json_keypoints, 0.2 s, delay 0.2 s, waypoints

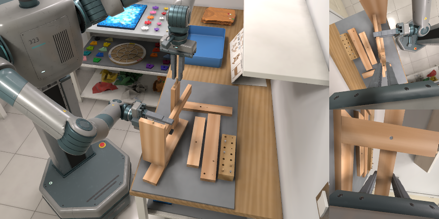R 556 196 949, 95 32 0, 0 0 100, 50. L 486 314 1105, 0 0 -100, -94 -33 0, 15. Base. Camera 1070 -376 1818, -49 51 -71, 73 68 -1
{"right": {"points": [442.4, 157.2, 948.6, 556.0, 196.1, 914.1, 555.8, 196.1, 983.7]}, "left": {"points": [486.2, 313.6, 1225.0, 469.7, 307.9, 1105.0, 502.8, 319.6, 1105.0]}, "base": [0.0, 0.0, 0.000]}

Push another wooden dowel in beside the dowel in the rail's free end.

{"right": {"points": [442.6, 156.6, 948.9, 556.2, 195.6, 919.6, 555.9, 195.7, 979.1]}, "left": {"points": [473.4, 307.5, 1227.0, 456.7, 301.2, 1107.0, 489.8, 312.9, 1106.9]}, "base": [-0.1, 0.7, 0.000]}
